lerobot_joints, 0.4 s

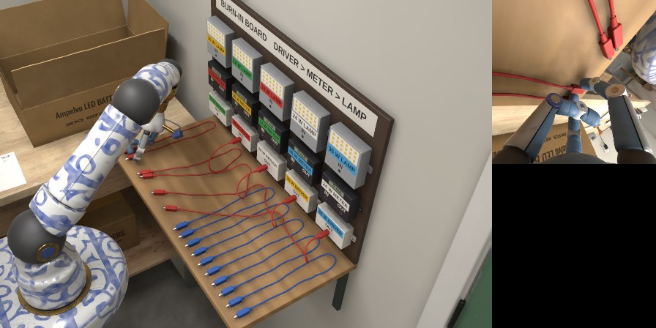R joints -6 49 44 85 -13 78 -132, 389 293 15, -46 -1 -89, -89 -2 46, 28, tips 0 28 102, 16 9 146, -17 9 147. Torso joints 526. Base. Camera 25 -831 1053, 40 61 -68, 85 -53 2
{"j1.pos": -6.3, "j2.pos": 48.8, "j3.pos": 43.6, "j4.pos": 84.5, "j5.pos": -13.3, "j6.pos": 78.0, "j7.pos": -131.8, "grip.pos": 20, "thumb_x.pos": 0.0, "thumb_y.pos": 28.1, "thumb_z.pos": 102.3, "index_x.pos": 16.4, "index_y.pos": 9.4, "index_z.pos": 146.3, "middle_x.pos": -16.6, "middle_y.pos": 9.4, "middle_z.pos": 146.7, "t1.pos": 526.2, "forward.pos": 0.0, "left.pos": 0.0, "turn_left.pos": 0.0}

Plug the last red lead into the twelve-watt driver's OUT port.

{"j1.pos": -6.3, "j2.pos": 48.9, "j3.pos": 43.5, "j4.pos": 84.8, "j5.pos": -13.5, "j6.pos": 77.4, "j7.pos": -131.7, "grip.pos": 20, "thumb_x.pos": 0.0, "thumb_y.pos": 28.1, "thumb_z.pos": 102.2, "index_x.pos": 16.2, "index_y.pos": 10.1, "index_z.pos": 146.7, "middle_x.pos": -16.1, "middle_y.pos": 9.9, "middle_z.pos": 146.1, "t1.pos": 526.1, "forward.pos": 0.0, "left.pos": 0.0, "turn_left.pos": 0.0}
